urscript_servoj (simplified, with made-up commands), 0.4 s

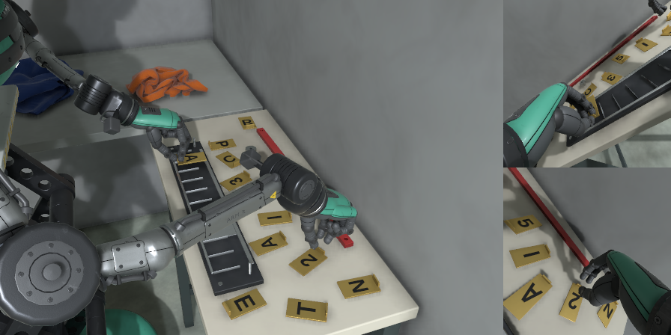R joints 23 36 -32 86 41 -50 0, 531 -208 36, 1 1 -100, 91 41 1, 11, tips 15 34 124, 24 60 126, 6 60 125, -10 41 66, -21 39 60. L joints 2 49 -56 126 -25 -65 77, 341 127 44, 24 0 -97, -97 0 -24, 0, tips 15 -39 124, 24 -52 125, 6 -53 125, -10 -43 56, -22 -42 51. Torso joints 360. Camera 228 -741 608, 26 78 -57, 95 -32 0
right: servoj([0.4000, 0.6198, -0.5672, 1.5068, 0.7142, -0.8773, -0.0081])
right: rq_move(225)
right: set_thumb([0.015, 0.034, 0.124])
right: set_index([0.024, 0.060, 0.126])
right: set_middle([0.006, 0.060, 0.125])
right: set_ring([-0.010, 0.041, 0.066])
right: set_little([-0.021, 0.039, 0.060])
left: servoj([0.0278, 0.8491, -0.9769, 2.2009, -0.4292, -1.1329, 1.3507])
left: rq_move(255)
left: set_thumb([0.015, -0.039, 0.124])
left: set_index([0.024, -0.052, 0.125])
left: set_middle([0.006, -0.053, 0.125])
left: set_ring([-0.010, -0.043, 0.056])
left: set_little([-0.022, -0.042, 0.051])
set_torso([0.360])

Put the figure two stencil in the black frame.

right: rq_move(223)
right: set_thumb([0.015, 0.033, 0.124])
right: set_index([0.024, 0.061, 0.126])
right: set_middle([0.006, 0.060, 0.126])
right: set_little([-0.020, 0.039, 0.060])
left: servoj([0.0219, 0.8379, -0.9820, 2.1916, -0.4453, -1.1327, 1.3586])
left: rq_move(254)
left: set_thumb([0.017, -0.053, 0.119])
left: set_index([0.022, -0.045, 0.122])
left: set_middle([0.005, -0.046, 0.121])
left: set_ring([-0.011, -0.043, 0.055])
